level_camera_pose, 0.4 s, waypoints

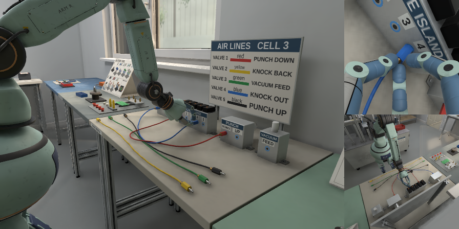R 82 298 936, 64 62 45, 74 -36 -56, 8, tips 0 -14 148, 13 7 146, -7 0 147. Base. Camera 349, 0 28 96, 100 0 0
R520574484564562545574464444008t500500500i500500500m500500500 B500500500

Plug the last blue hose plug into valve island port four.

R520575484564562545575464444025t500494498i503502501m487512498
